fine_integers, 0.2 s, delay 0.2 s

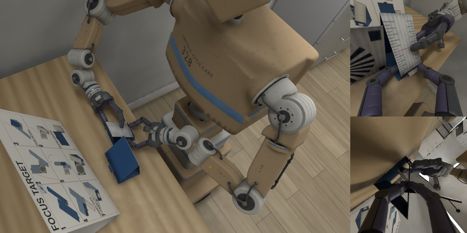R 359 -74 869, -12 97 -21, -72 6 69, 0, tips 0 -5 145, 0 6 146. L 330 -41 841, 52 -69 -50, -65 -70 28, 39, tips 0 28 146, 0 -27 146. Base. Camera 519 359 1764, -35 -35 -87, -82 56 11
35884,-7387,86942,-9535,19536,16545,0,0,-533,14477,0,598,14550,33038,-4124,84055,22126,-6705,10772,3900,0,2838,14595,0,-2723,14645,0,0,0

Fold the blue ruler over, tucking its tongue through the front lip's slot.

35793,-7622,86960,-9530,19557,16563,641,0,-1297,14510,0,1352,14587,33044,-3997,83946,22193,-6697,10668,4832,0,2736,14595,0,-3738,14843,0,-12,0
